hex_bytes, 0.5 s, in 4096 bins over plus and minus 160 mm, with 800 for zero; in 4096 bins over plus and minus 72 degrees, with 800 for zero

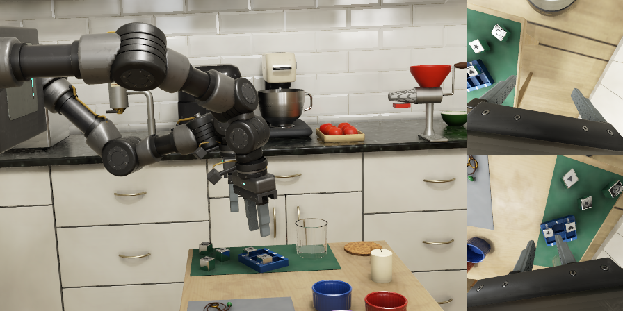R 40 397 1276, 8 100 5, -46 -1 89, 40. L -15 401 1526, 0 100 0, -2 0 100, 110. Camera 496, -1 18 98, 100 4 0

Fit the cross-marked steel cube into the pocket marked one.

7A98489C87FE7F17BFA2C800800800800800800000
